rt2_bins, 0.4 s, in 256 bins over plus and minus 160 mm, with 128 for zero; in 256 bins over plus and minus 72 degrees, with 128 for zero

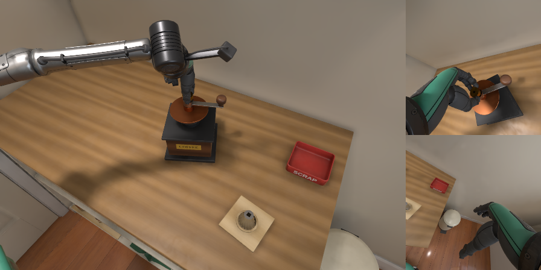R 441 -170 1131, 0 0 -100, 100 0 0, 96, tips 15 -12 123, 21 106 124, 4 106 125, -13 107 122, -28 104 102. L 565 366 1019, 1 -1 -100, -69 -72 0, 18, tips 14 -31 124, 25 -64 125, 5 -65 125, -10 -42 56, -22 -42 51. Base. Camera 270 3 1429, 43 46 -78, 70 -71 -3

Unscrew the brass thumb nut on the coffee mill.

0 128 128 128 128 128 128 0 128 128 128 128 128 128 128 128 128 128 128 128 128 128 128 128 129 129 128 128 209 245 128 128 128 128 128 128 128 128 128 128 128 128 128 128 128 128 128 128
